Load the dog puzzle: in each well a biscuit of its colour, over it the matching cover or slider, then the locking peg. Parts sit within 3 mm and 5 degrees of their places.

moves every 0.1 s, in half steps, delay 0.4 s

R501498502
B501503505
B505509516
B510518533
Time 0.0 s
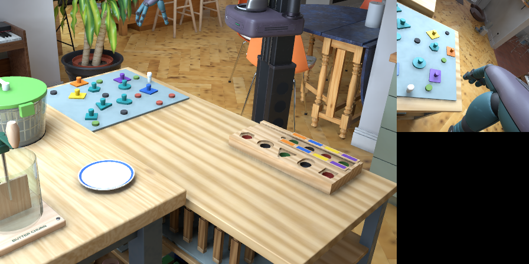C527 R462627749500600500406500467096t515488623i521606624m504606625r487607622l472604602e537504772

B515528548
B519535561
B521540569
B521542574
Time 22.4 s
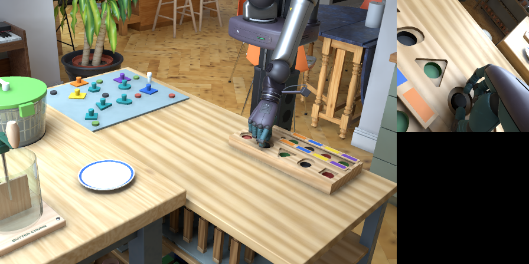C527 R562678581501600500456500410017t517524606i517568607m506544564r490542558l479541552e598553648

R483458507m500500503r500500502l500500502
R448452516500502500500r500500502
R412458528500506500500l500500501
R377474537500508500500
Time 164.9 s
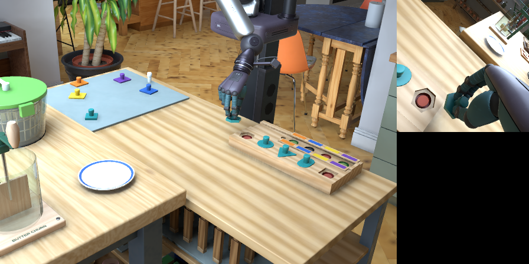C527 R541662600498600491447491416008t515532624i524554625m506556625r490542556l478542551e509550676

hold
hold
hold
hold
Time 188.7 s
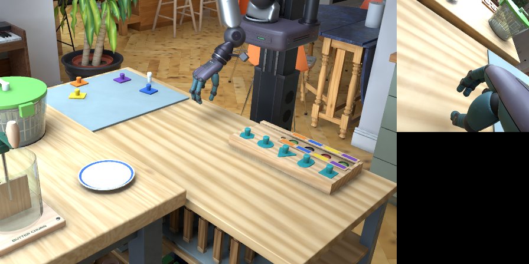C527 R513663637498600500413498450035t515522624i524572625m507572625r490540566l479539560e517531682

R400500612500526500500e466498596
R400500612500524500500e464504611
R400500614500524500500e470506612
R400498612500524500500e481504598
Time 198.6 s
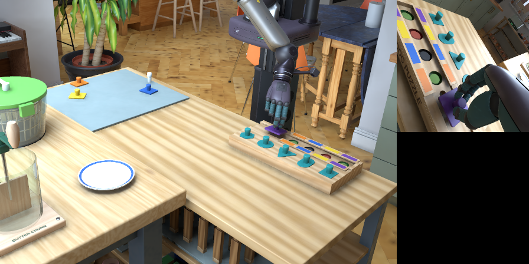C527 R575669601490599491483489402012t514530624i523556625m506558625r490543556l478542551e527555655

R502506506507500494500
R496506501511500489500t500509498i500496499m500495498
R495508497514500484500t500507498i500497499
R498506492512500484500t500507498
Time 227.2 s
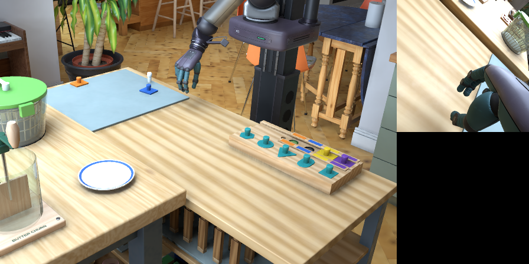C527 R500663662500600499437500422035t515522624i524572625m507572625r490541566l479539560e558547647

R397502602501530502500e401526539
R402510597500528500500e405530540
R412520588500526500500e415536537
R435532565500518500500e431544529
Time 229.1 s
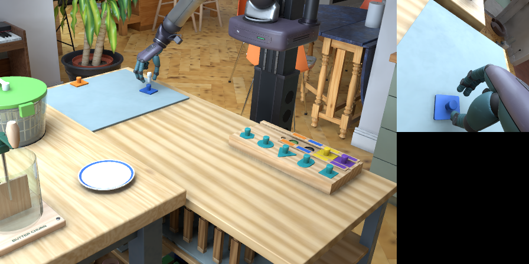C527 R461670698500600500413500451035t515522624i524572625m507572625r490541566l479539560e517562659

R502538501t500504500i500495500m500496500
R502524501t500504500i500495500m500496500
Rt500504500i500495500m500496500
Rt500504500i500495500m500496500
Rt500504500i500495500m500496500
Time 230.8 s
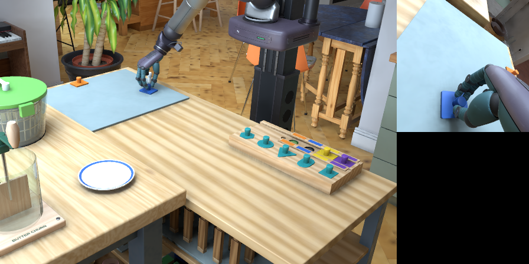C527 R461677698499600500413499451013t515533624i524559626m506561625r490541563l479539557e515568658

R595456413496504501500e627436458
R605478404497504503500t501509498r500501498l500501498e638454457
R608492401497506503500e645464461
R610498400497506503500e651472470
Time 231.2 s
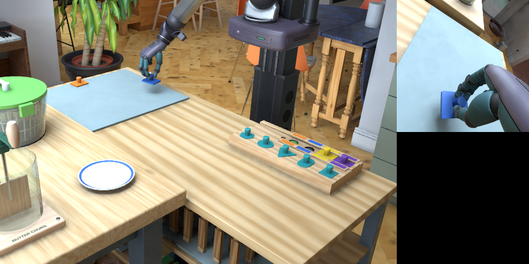C527 R465664694499600499412499452012t515532624i524559625m506561625r490540559l479539554e523556657

R610500400496506501500t502511497m500496499r499501499l500501499e656474479
R610498402496506501500t502512496i499494498m500495498r499501499e659476492
R610498402e663480504
R613500403497504503500r500501499l500501500e664482518
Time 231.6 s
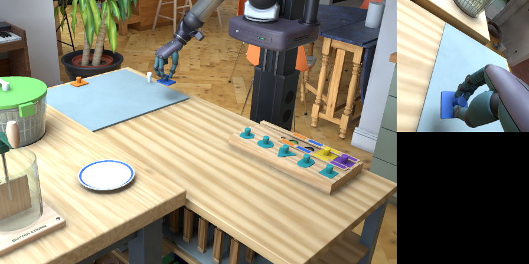C527 R482660678497600498411497454012t515532625i524559625m506561625r491541557l479540552e544548650

R613500405497504503500e663488529
R616500407497506503500e660492542
R616498407497506503500e657498551
R616500407497506503500e649504560
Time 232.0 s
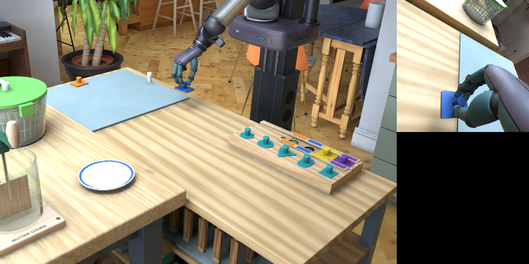C527 R500660661497600496410495457012t515533624i524559625m507561625r490542557l478541551e570544648

R618500408e642514565
R619500410496504501500e631520571
R619498410497506503500
R619498412497506503500
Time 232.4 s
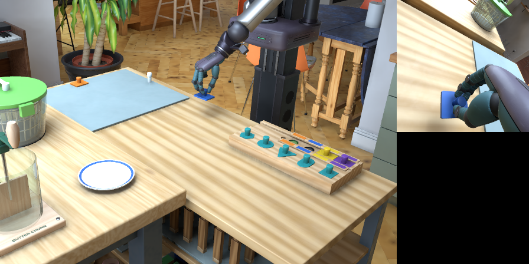C527 R518660645494600495409493460012t515533624i524559625m507561625r490543556l478542551e596542653

R619498412497506503500
R619498412497504503500
R619500412497504503500
R619502412497504503500
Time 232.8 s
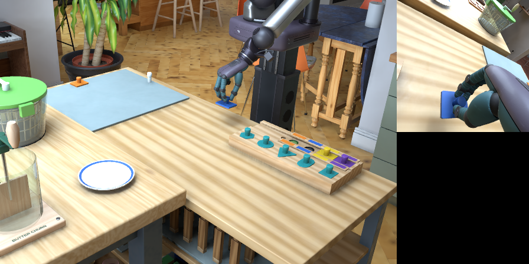C527 R537660630493599493407491463012t515533624i524559625m507561625r490543556l478542551e619545664

R614510416496506501500
R603522423
R581536439498504501500
R552546461
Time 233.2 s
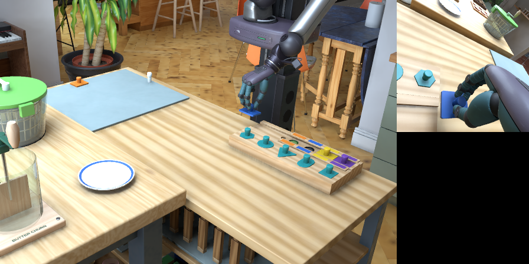C527 R557660615491599492407488466012t515533624i524559625m507561625r490543556l478542551e633552675

R526542483
R509528495
hold
hold
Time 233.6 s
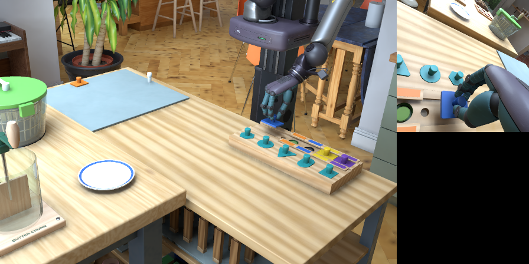C527 R573664603489599491406487469012t515533624i524559625m507561625r490543556l478542551e640561679

hold
hold
hold
hold
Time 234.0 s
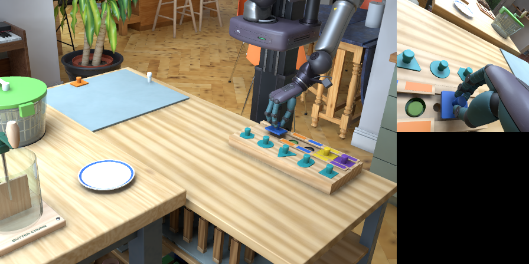C527 R575669602489599491406487469012t515533624i524559625m507561625r490543556l478542551e642566678

R496498501
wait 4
R501500504496502501500
R501504504494502502500
R499506504
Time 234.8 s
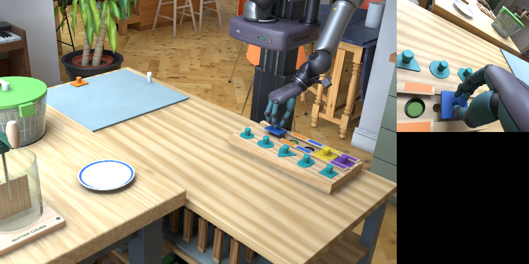C527 R575669601489599491406487469012t515533624i524559625m507561625r490543556l478542551e641566677

R499508504496500501500
R502508506
R504508507
R503506505501500498500
R501506504505500495500
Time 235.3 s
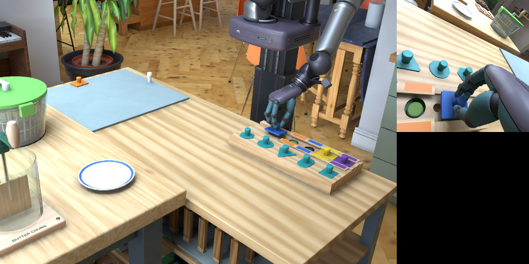C527 R575669602489599489406486470012t515533624i524559625m507561625r490543556l478542551e643568678

R496508499511500489500
R495510495514500484500
R495506491514500484500
R503502487511500489500
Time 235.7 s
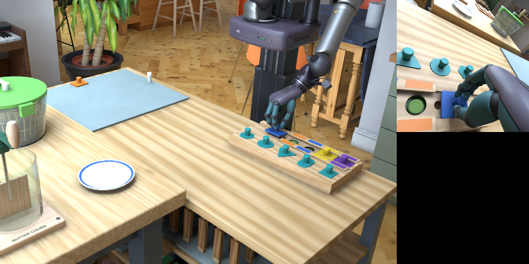C527 R576671602489599488406486470012t515533624i524559626m507561625r490543556l478542551e643569679

R512500482
R516500481503500497500
R513498486
hold
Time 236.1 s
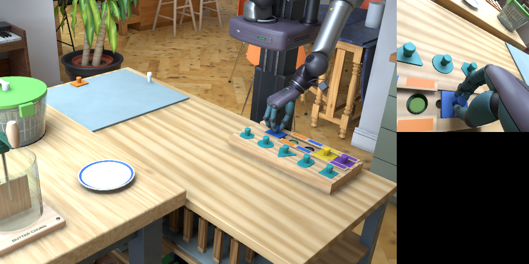C527 R575672601497600496405495469012t516533624i524559626m507561625r490543556l478542551e638564673

hold
hold
hold
R507500494
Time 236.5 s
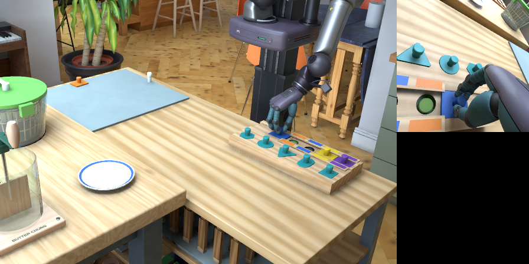C527 R578672599499600498405498469012t516533624i524559626m507561625r490543556l478542551e635563670

R517500485
R528500472
R538498463
R546498455
R552498447t501509498
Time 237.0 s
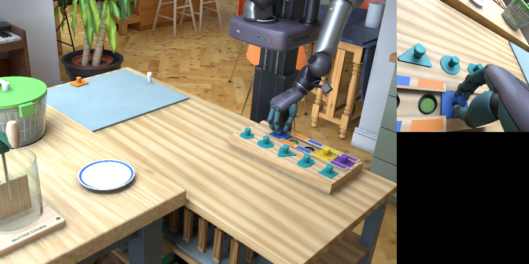C527 R578672598499600498405498469012t516533624i524559626m507561625r490543556l478542551e635563670

R553498444t501507498i499495498m499496498
R553500444
R551498449
R546498457m500497499
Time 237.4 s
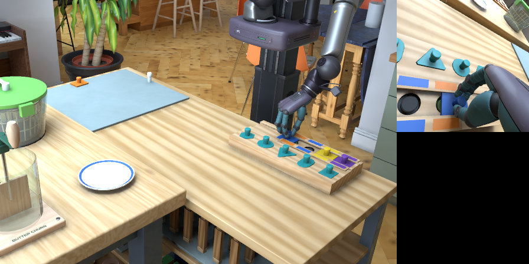C527 R584672592499600498405498469012t516533624i524559626m507561625r490543556l478542551e635566669

R536498465
R526498474
R515500486
hold
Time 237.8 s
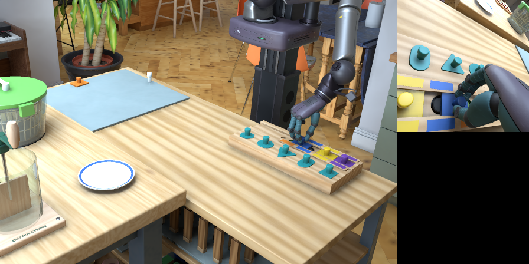C527 R593672583498600498405498469012t515532624i524559625m506561624r490543556l478542551e635570667

hold
R501498502
hold
hold
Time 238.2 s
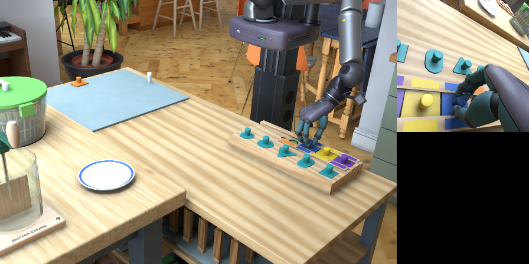C527 R597672578498600498405498469012t516532624i524559625m506561625r490543556l478542551e634573665

hold
Rt501506499i499496499m500497499
Rt500502500i500499500m500499500
Rt500499500i500501500m500501500
Rt500497500i500503500m500503500
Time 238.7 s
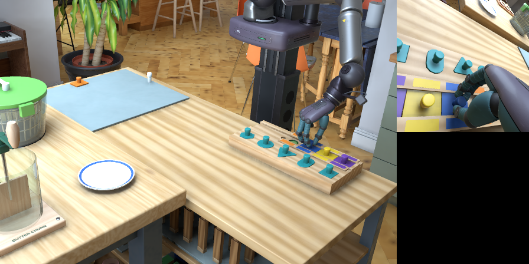C527 R598672578499600498405498469012t516532624i524559625m506561625r490543556l478542551e634573665

Rt500495500i500505500m500505500
Rt500489500i500513500m500511500r500500503l501498502
Rt500492500i500510500m500508500r500499504l500499503
Rr500498507l501498506
Rr500499504l500499505
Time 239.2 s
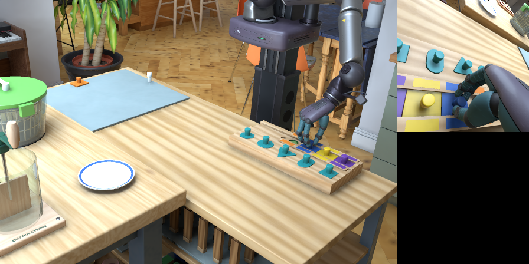C527 R598672578499600498405498469015t515531625i524560625m506562625r490543556l478542551e634573665

Rr500501504l500499502
R499494502r500500502l500500502
R499476502r500499503
R491456506
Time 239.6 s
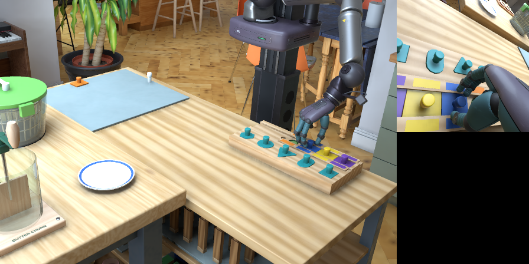C527 R598672578499600498405498469035t515522625i524572625m506571625r490541560l478540554e634573665

R465448524500502500500l501500501
R431454545500504500500
R401468564500508500500l500500501
R385482574500508500500
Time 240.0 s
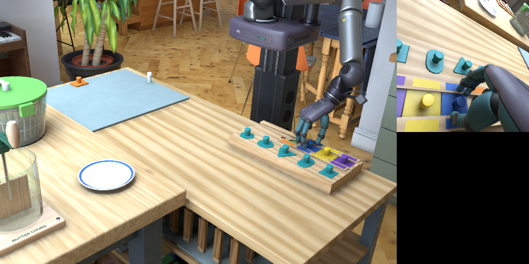C527 R598671578499600498405498469035t515521624i524572625m506572625r490541565l478539558e634573665

R378492578500508500500
R375498581500508500500
R375498581500508500500
R375498583500510500500
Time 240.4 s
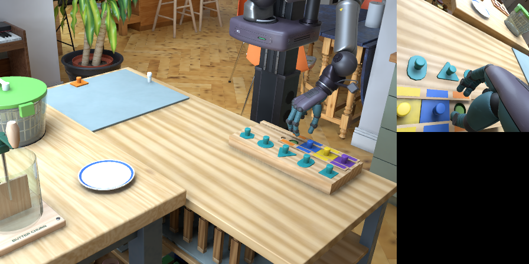C527 R589664583499600498404498471035t515521624i524572625m506572625r490540566l479539559e633564668

R377498583500510500500
R377500583500510500500
R377498581501508502500
R375498581501508502500
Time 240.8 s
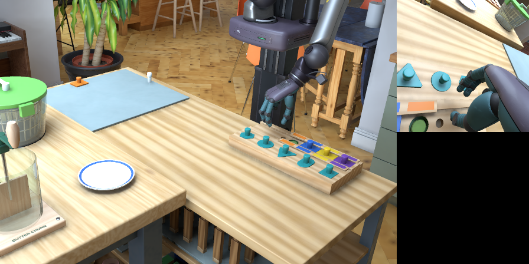C527 R569663596499600498403498475035t515521624i524572625m506572625r490540566l478539559e630557667

R377498581500508500500
R377500583500508500500
R377498583500508500500
R375498583500510500500
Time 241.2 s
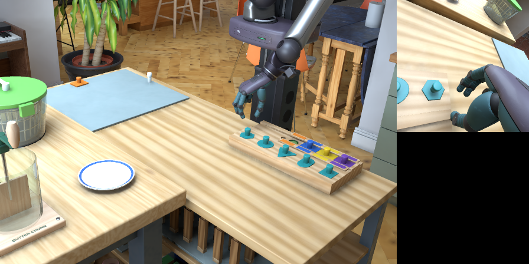C527 R549663609499600498402499480035t515521624i524572625m506572625r490540566l478539559e622551663

R377498581500510500500
R377500583502510499500
R377498581500508500500
R377498583500508500500
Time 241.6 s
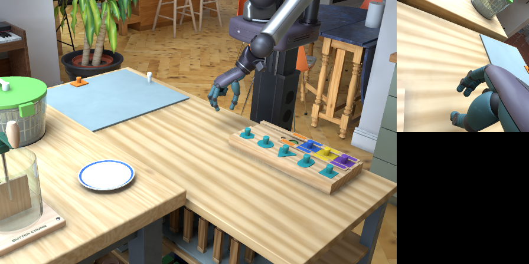C527 R529663622499600498401499485035t515521624i524572625m506572625r490540566l478539559e610547657

R377498583500508500500
R377498583500508500500
R377498583500508500500
R377498581501508502500
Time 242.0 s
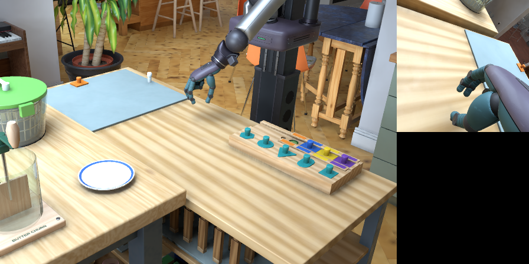C527 R509663634499600499401499490035t515521624i524572625m506572625r490540566l478539559e590543651

R377498583501510502500
R377498581500510500500
R377498583500510500500
R375498583500508500500
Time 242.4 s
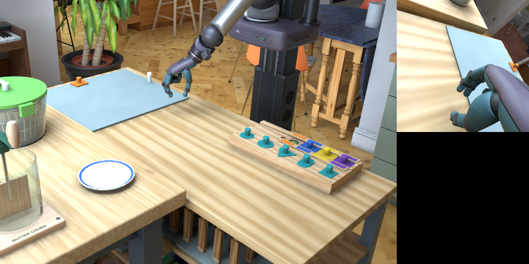C527 R489663647499600499400499494035t515521624i524572625m506572625r490540566l478539559e567540650

R377498583500508500500
R377498583500508500500
R377498583500508500500
R377498583500508500500
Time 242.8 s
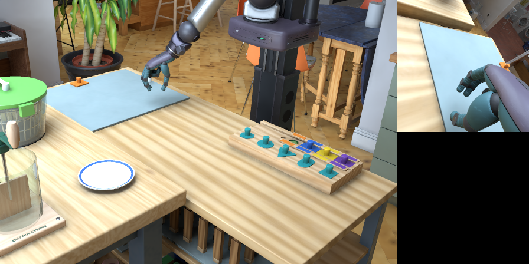C527 R469663660499600499400499500035t515521624i524572625m506572625r490540566l478539559e545539655

R377498583500508500500
R377498583500510500500
R377498581501510502500
R377498581501510502500
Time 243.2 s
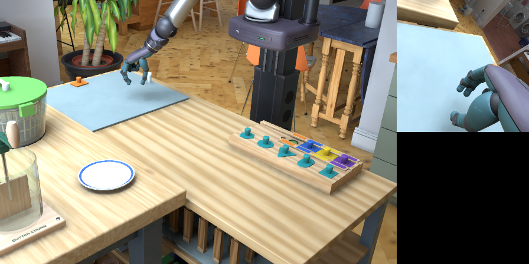C527 R449663673500600500400500504035t515521624i524572625m506572625r490540566l478539559e525539667

R379498580499508502500
R379498582498508501500
R379498582498508501500e431548612
R379500580500508500500e437560606
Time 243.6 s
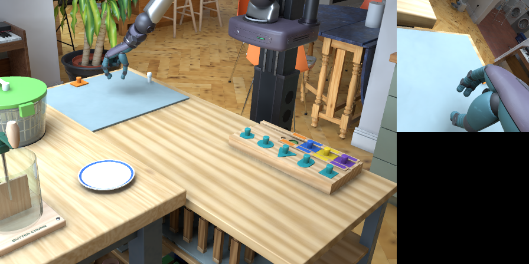C527 R428663686500600500400500509035t515521624i524572625m506572625r490540566l478539559e509541682

R386510576501508502500e442574594
R398520569501508502500
R427532551
R454538531
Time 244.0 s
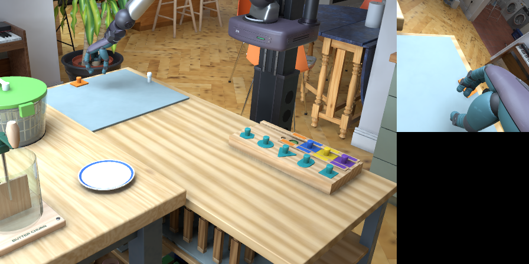C527 R408663699500600500401500514035t515521624i524572625m506572625r490540566l478539559e496547699

R481532513
hold
hold
hold
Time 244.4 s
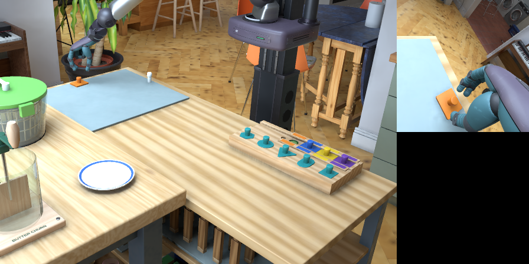C527 R391666710500600500402500518035t515521624i524572625m506572625r490540566l478539559e488559713

hold
hold
hold
R506496498
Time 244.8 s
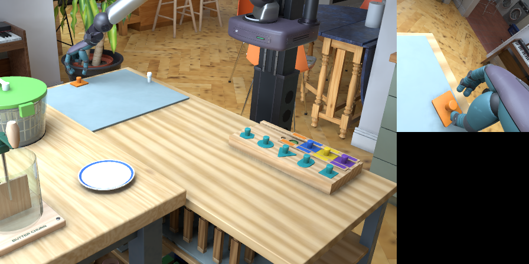C527 R388671712500600500402500518035t515521624i524572625m506572625r490540566l478539559e486565714

hold
hold
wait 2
R502516499t500506500i500495500m500496500
R504532499501502498500
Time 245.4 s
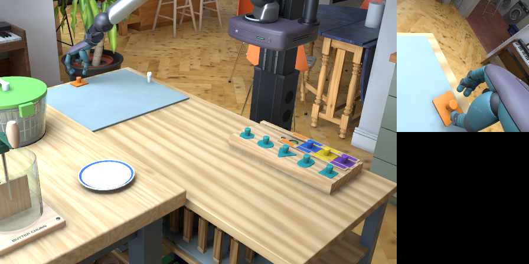C527 R388671712499600500402499518035t515521624i524572625m506572625r490540566l478539559e486565714

R504540499i500495500m500496500
R502536499t500505500i500495500m500496500
R502522499500500500500t500504500i500495500m500496500
Rt500504500i500495500m500496500
Rt500504500i500494500m500496500
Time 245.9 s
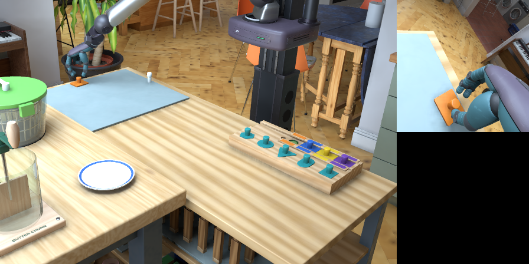C527 R388674712500600500402500519027t515526625i524568625m506568625r490540566l478539559e486566713

Rt500505500i500494500m500496500
Ri500494500m500496500
Rt500500499i499499499m500498500
Rt500505498i499497498m500499499
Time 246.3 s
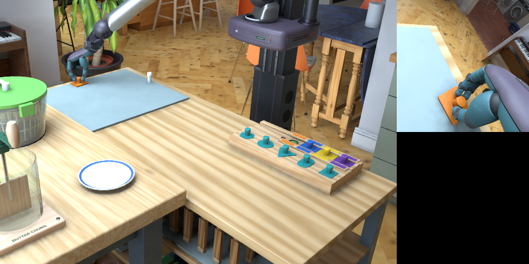C527 R388678711501600500402501519017t515531625i524562626m506564625r490540566l478539559e485570713

Rt501510497i499495498m500497498r500500498l501500498
Rt501514496i499494498m500496498r500500497
Rl501500497
R502484501i498494498r500500497
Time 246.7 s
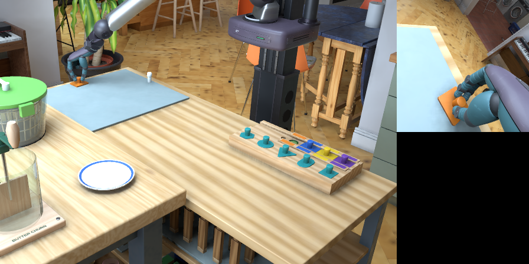C527 R388677711501600500402500519014t515531625i524559626m506561625r490540566l478539559e485570713

R504464499t501511497r500500497l501500498
R513436494501498502500m500495498l500500498
R531412483501494502500r500500497l500500498
R558408468501486502500
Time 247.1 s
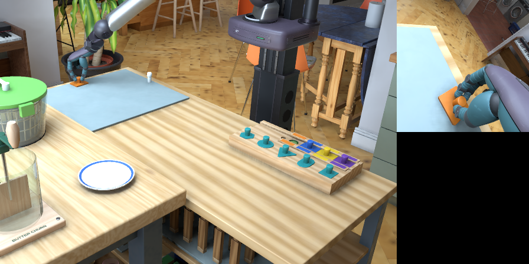C527 R388678711501600500402500519012t515533624i524559625m506561625r490540563l479539557e485570713

R586424450501480502500r500501497l500501498
R610452437502476499500
R622476430502472499500
R627490427502472501500r499501498l500501498
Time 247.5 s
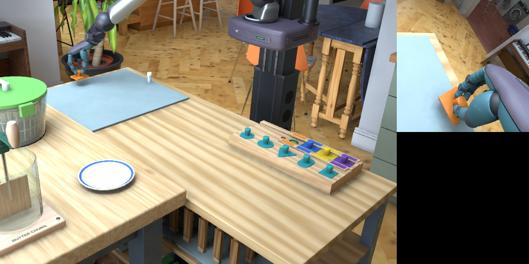C527 R390668710500600500401499517012t515533624i524559625m506561625r490540560l479540554e487563712

R629496426501470502500
R630498428501472502500
R630498428501470502500r500502499l500501499
R630498428501470502500
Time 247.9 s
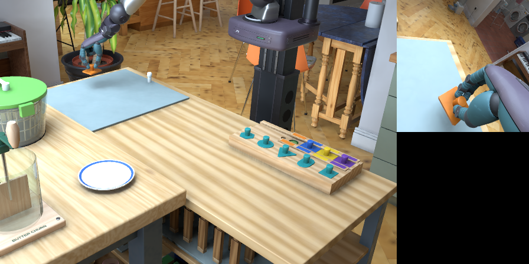C527 R407660700499600501400499504012t515533624i524559625m506561625r490541558l479541553e495546707

R629498426501470502500e567470426
R628498428501472502500
R628500428502472501500
R628500428501472502500
